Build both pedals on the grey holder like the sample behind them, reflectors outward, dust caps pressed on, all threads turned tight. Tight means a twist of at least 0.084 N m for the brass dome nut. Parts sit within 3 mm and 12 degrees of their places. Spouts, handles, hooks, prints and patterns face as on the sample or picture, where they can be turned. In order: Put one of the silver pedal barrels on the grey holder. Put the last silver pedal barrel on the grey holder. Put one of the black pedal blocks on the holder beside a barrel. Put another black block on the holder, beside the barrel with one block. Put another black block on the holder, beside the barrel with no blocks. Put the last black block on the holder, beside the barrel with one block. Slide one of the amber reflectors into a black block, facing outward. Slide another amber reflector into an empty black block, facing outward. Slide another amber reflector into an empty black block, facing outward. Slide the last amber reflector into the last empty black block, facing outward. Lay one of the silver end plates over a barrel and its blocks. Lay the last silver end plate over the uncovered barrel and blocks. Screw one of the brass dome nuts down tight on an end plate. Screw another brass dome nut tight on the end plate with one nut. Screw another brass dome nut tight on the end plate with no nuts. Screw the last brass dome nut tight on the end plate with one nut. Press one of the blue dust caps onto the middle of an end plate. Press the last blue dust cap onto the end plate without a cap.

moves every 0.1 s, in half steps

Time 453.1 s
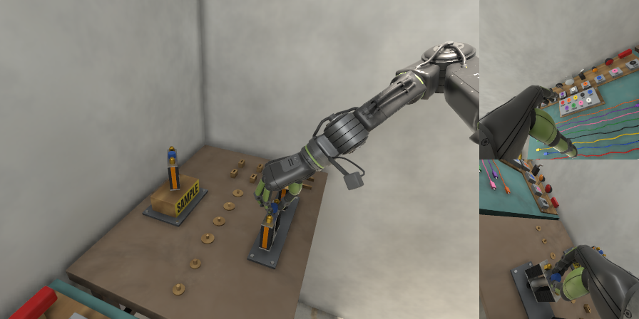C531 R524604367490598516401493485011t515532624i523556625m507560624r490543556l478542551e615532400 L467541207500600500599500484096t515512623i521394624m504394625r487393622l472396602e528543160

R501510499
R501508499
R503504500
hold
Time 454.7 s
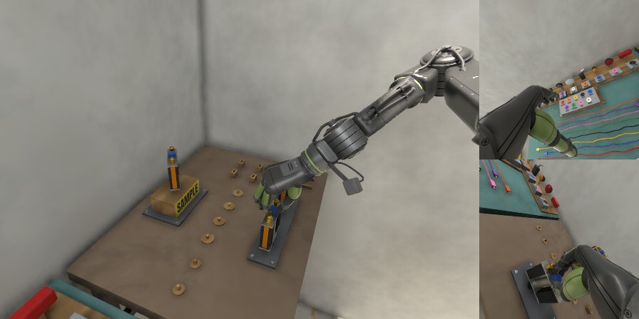C531 R524606367489598516402491485010t514531624i524554624m507559624r490543556l478542551e614534401 L467540207500600500599500484096t515512623i521394624m504394625r487393622l472396602e528543160

hold
hold
hold
R497502503500500500500
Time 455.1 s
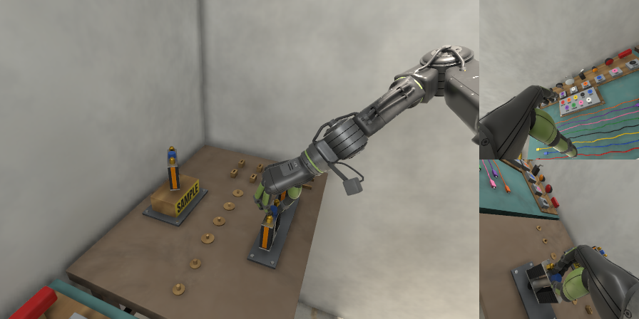C531 R524606367489598516401491485010t514531624i524554625m507559624r490543556l478542551e614534401 L467540207500600500599500484096t515512623i521394624m504394625r487393622l472396602e528543160

hold
hold
R499502501
hold
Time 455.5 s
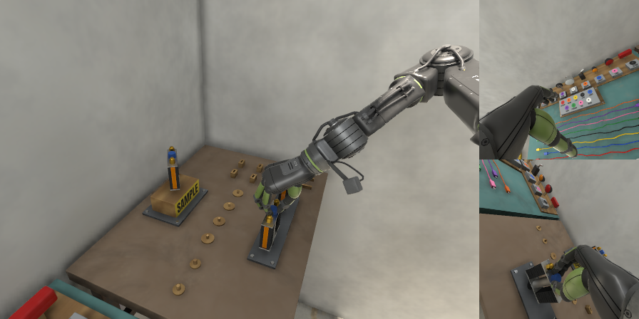C531 R524605367489598516401491485010t514531624i524554625m507559624r490543556l478542551e614533400 L467540207500600500599500484096t515512623i521394624m504394625r487393622l472396602e528543160

R500500500
hold
hold
hold
Rt503523492i497490496m499490495
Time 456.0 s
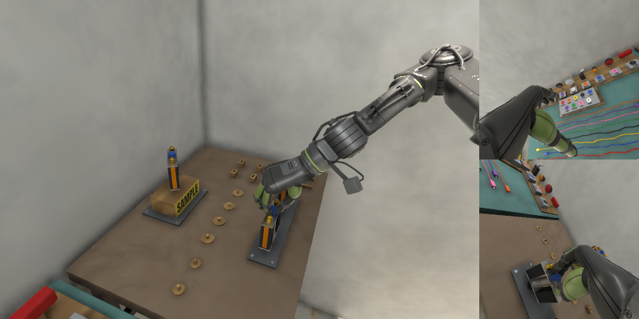C531 R524605367489598516401491485010t514531624i524554625m507559624r490543556l478542551e615533400 L467540207500600500599500484096t515512623i521394624m504394625r487393622l472396602e528543160

Rt501507498i499497499m500497499
Rt500499500i500501500m500501500
Rt500497500i501503500m500503500
R500500500t500496500i500507500m500505500
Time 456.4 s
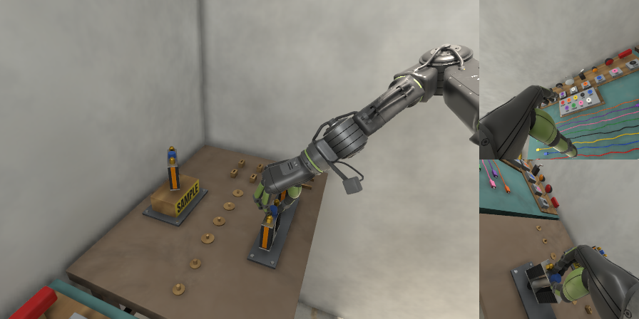C531 R524606367489598516402491485015t514528624i524556625m507561625r490543556l478542551e614533400 L467541207500600500599500484096t515512623i521394624m504394625r487393622l472396602e528543160

Rt501492500i501513500m500510500r500499502l500499501
Ri501515500m500507500r500498506l501498505
Rt501498501i499512500m500504501r500498504
Rt501502500i499503500r500499506l501498504
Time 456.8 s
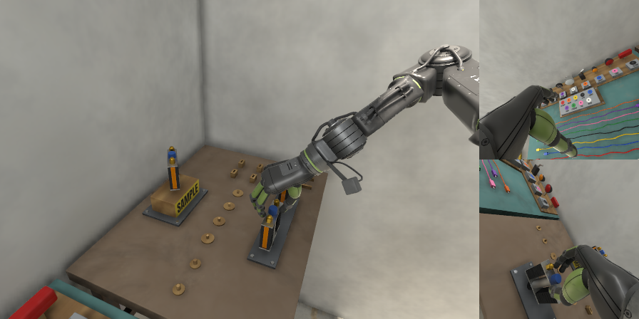C531 R524606367489598516402491485034t514522624i525572625m507569625r490541560l479540555e614533400 L467541207500600500599500484096t515512623i521394624m504394625r487393622l472396602e528543160

Ri499498500r500499505l500499504
Rl500500504
R501500501
Rr500500501
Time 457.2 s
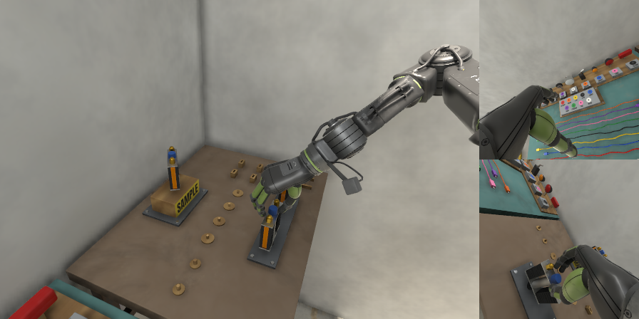C531 R524606367489598516402491485030t515524624i524570625m507569626r490540565l478539559e614533400 L467541207500600500599500484096t515512623i521394624m504394625r487393622l472396602e528543160

R501492501
R501482501499500499500
R500480503490500493500
R500484506481498488500
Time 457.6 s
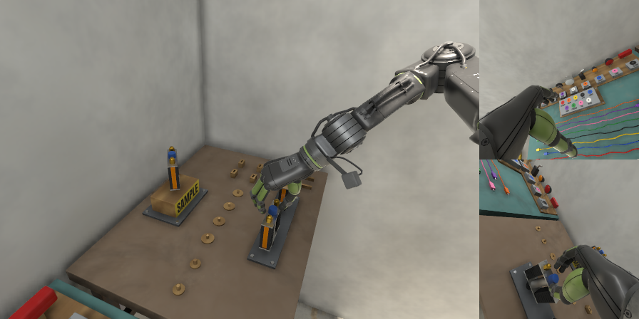C531 R524604368491599513401493485030t515524624i524570625m507569626r490540566l479539560e615531400 L467541207500600500599500484096t515512623i521394624m504394625r487393622l472396602e528543160

R502486507477498486500
R497486506478500488500
R487488502487500493500
R477492498
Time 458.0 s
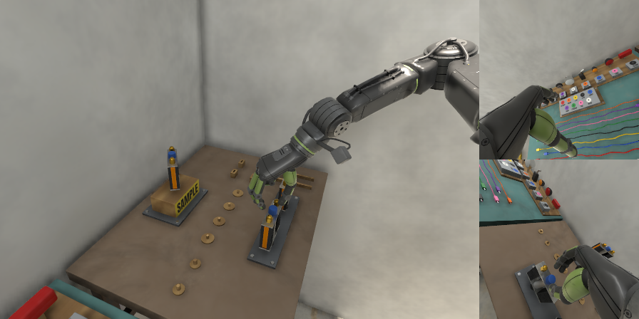C531 R522601368499600500401499485030t515524624i524570625m507569626r490540566l479539560e614531400 L467541207500600500599500484096t515512623i521394624m504394625r487393622l472396602e528543160

R472496498
R474500498
R486502498
hold
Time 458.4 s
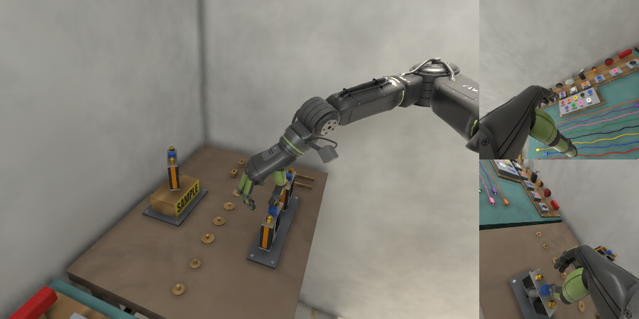C531 R517601368500600499401500485030t515524624i524570625m507569626r490540566l479539560e611541401 L467541207500600500599500484096t515512623i521394624m504394625r487393622l472396602e528543160

R503498500
hold
hold
hold
R501500499
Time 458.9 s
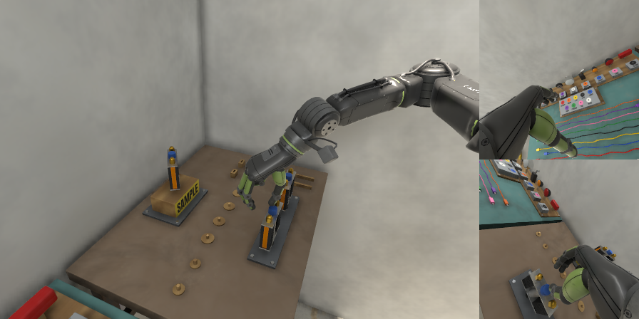C531 R517601368500600499401499485030t515524624i524570625m507569626r490540566l479539560e611541401 L467541207500600500599500484096t515512623i521394624m504394625r487393622l472396602e529543160

R501506499
R503512497
R503516497
R504520498t500500501
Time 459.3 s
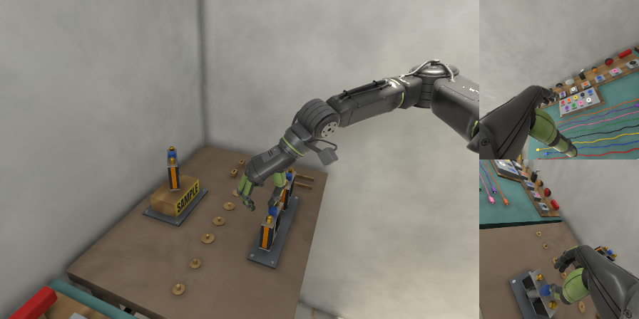C531 R517602368499600500401499485030t514524624i524570625m507569626r490540566l479539560e611542402 L467540207500600500599500484096t515512623i521394624m504394625r487393622l472396602e528543160

R503526500
R503530500
R503534500
R503536503
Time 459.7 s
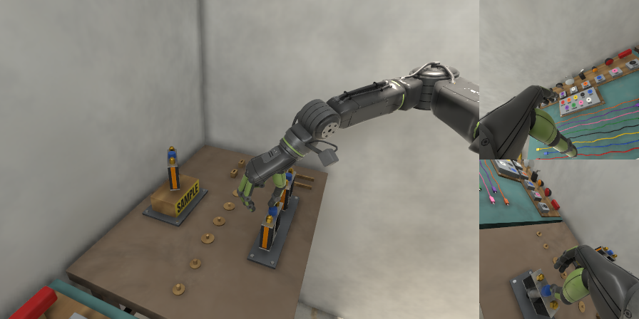C531 R517602367499600500401499485030t513524624i524570625m507569626r490540566l479539560e610543402 L467540207500600500599500484096t515512623i521394624m504394625r487393622l472396602e528543160

R503538503t503500502
hold
Rt504500502
hold
Rt504499501
Rt504498501
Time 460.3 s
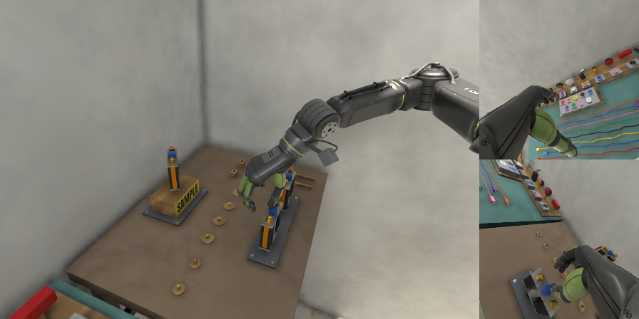C531 R517602367500600500401500484029t514525624i524570625m507569626r490540566l479539560e610543402 L468540207500600500599500484096t515512623i521394624m504394625r487393622l472396602e528543160

R497502503500500500500t505496501i500501501m500501500
R500500503497500500500
R497498500t503495501
R504498498t498499500
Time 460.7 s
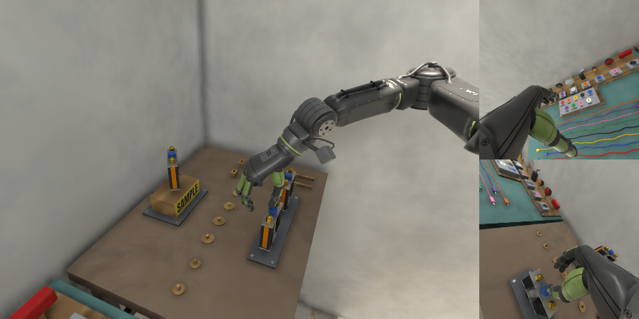C531 R517602368501600499401501484033t518522625i524571626m507570626r490540566l479539560e610543402 L466541208500600500599500484096t515512623i521394624m504394625r487393622l472396602e528543160

R508496497
R518496498t497500499
R528498499
R533500501
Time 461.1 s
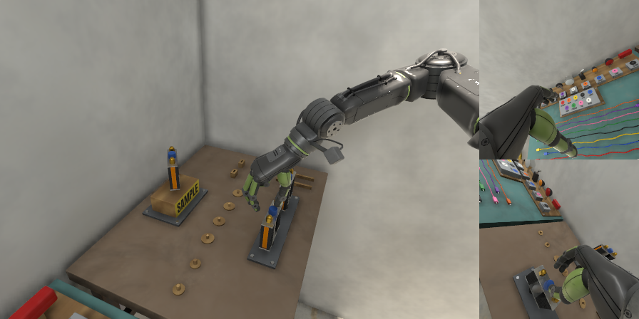C531 R521602368500600499401500484033t515522624i524571626m507570626r490540566l479539560e613536401 L467540207500600500599500484096t515512623i521394624m504394625r487393622l472396602e529543160

R530502501
R518506501
R507510498
R501514499
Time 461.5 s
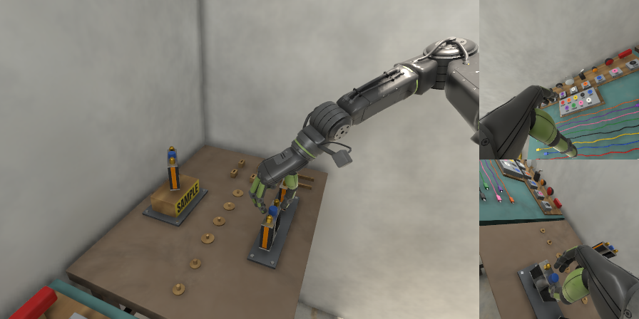C531 R524604368500600499401500484033t515522624i524571626m507570626r490540566l479539560e614530400 L467540207500600500599500484096t515512623i521394624m504394625r487393622l472396602e528543160

R500512500
hold
R503500500
hold
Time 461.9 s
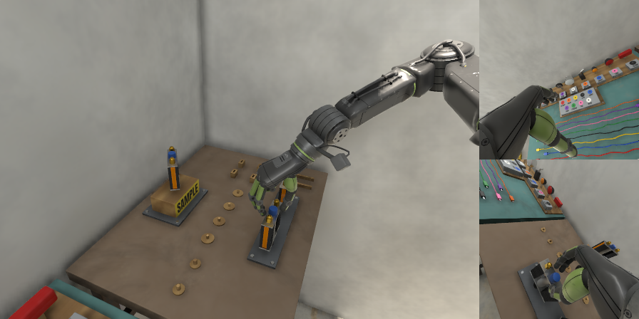C531 R524605368500600499401500485033t515522624i524571626m507570626r490540566l479539560e614531400 L467541207500600500599500484096t515512623i521394624m504394625r487393622l472396602e528543160

hold
Rt500505500i500493500m499494500
R501498499
Rt500505500i500493500m500494500
Rt500504500i500493499m500494499
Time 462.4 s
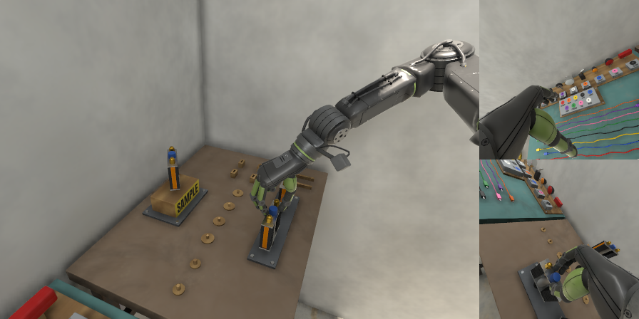C531 R524606368500600499401500484023t515526624i524565626m506565626r490540566l479539560e614531400 L467541207500600500599500484096t515512623i521394624m504394625r487393622l472396602e528543160

Rt500504500i500493500m500494500
Rt500504500i500494500m500495500
Rt500499500i500499500m500495500
Rt500506498i499496498m500497498
Rt501517494i498491496m500493496r500500498l500500498
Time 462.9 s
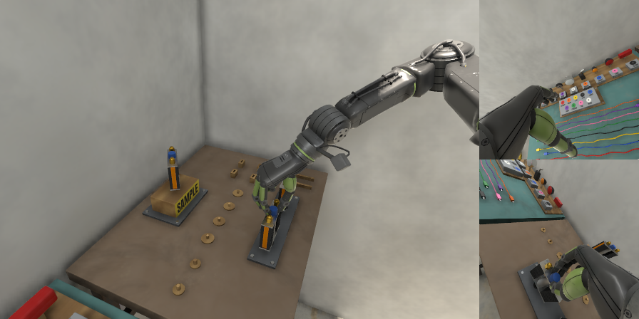C531 R524605368500600499401500484015t515529625i524559626m506559626r490540566l479539560e614531400 L467541207500600500599500484096t515512623i521394624m504394625r487393622l472396602e528543160

Rt502522493i498489496m499492495r500500497l501500497
hold
Rt502519494r500500497l501501497
Ri498489496r500500497
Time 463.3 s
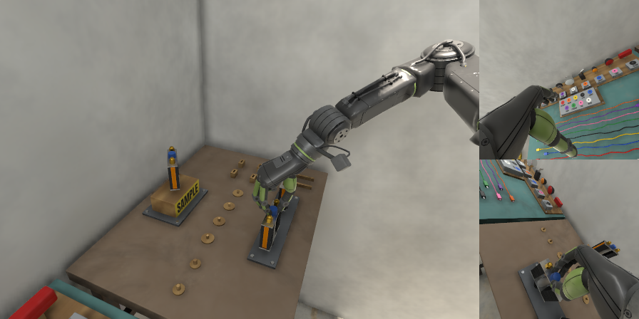C531 R524606368500600499401500485011t515532624i524558625m505558624r491540563l479539557e614531400 L467541207500600500599500484096t515512623i521394624m504394625r487393622l472396602e528543160

R500494500l500500498
Rr499500497l500500498
R501494499t501520493l500500498
R501494499t502523491i497487495m500492496r500501497l500501498
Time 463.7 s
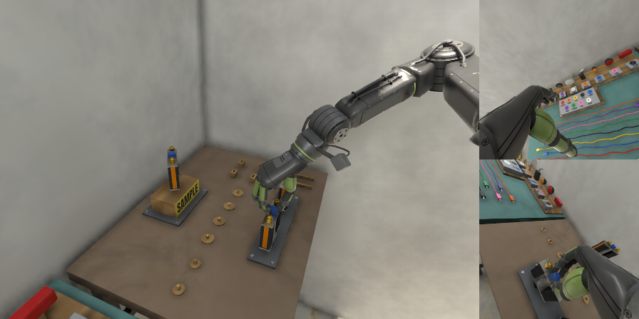C531 R524605368500600499401500485011t515531624i524558625m505557624r490540559l479540553e614531400 L467541207500600500599500484096t515512623i521394624m504394625r487393622l472396602e528543160

Rt502525490i497486494m500491496r500501498l500501498
Rt502526489i497485494m500490495
Rt501519494i497489496m500493497
Rt500505499i499497499m500498499l500500501
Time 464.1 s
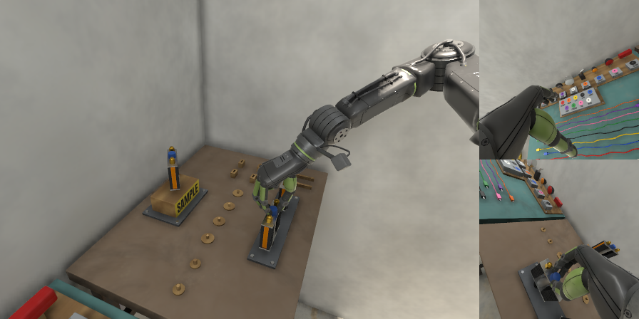C531 R524605368500600499401500485011t515532624i524558626m505557624r490541557l478541552e614531400 L467540207500600500599500484096t515512623i521394624m504394625r487393622l472396602e528543160

Rt500498500i500501500m500501500r500500501
Rt500497500i500503500m500503500
Rt500496500i500507500m500506500
Rt500487500i499516500m500515501r500500502l500500502
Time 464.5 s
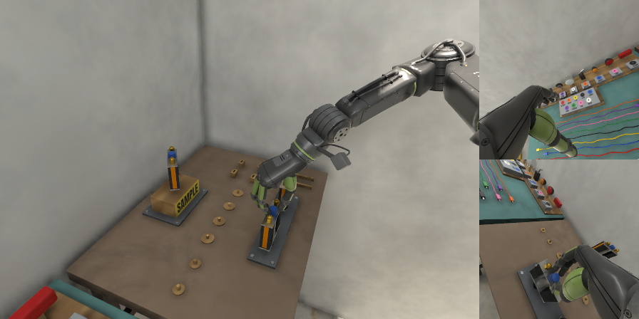C531 R524605368500600499401500485018t515528624i524562626m505561624r490541558l478541553e614531400 L467541207500600500599500484096t515512623i521394624m504394625r487393622l472396602e528543160

Ri500513500l501498505
Rt500494500r500499506
Ri500502500m501503500l500500503
Rt500502500r500500504l500500502
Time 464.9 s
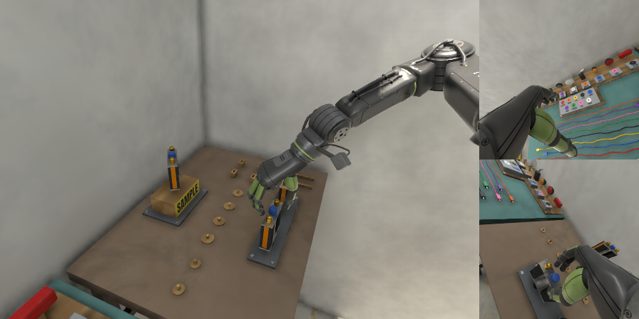C531 R524605368500600499401500484041t515518624i524574626m506574625r490540563l479539557e614531400 L467541207500600500599500484096t515512623i521394624m504394625r487393622l472396602e528543160

Rr500500502l500500502
Rr500500502
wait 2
R501494499
R501480499
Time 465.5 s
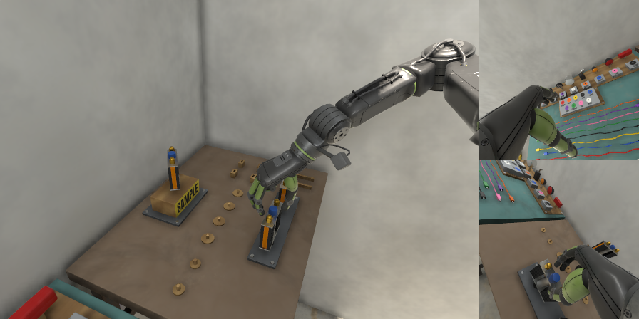C531 R524605368500600499401500484040t515519624i524574626m506574625r490540566l478539559e614531400 L467541207500600500599500484096t515512623i521394624m504394625r487393622l472396602e528543160

R503462500
R503444500501494501500
R503428500501486501500
R507414501500480500500
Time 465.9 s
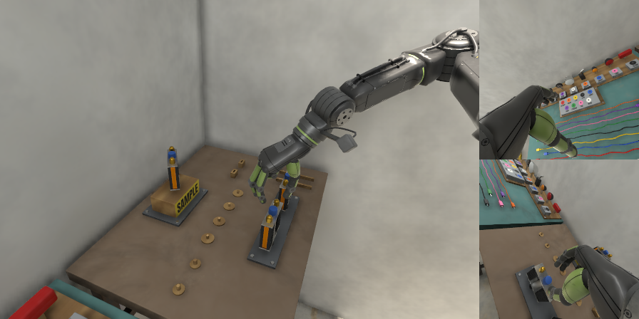C531 R524594368499600500402499480040t515519624i524574626m506574625r490540566l478539559e617524398 L467541207500600500599500484096t515512623i521394624m504394625r487393622l472396602e528543160

R510406504500476500500
R516404507500474500500
R520404511499474499500
R527406515499474499500
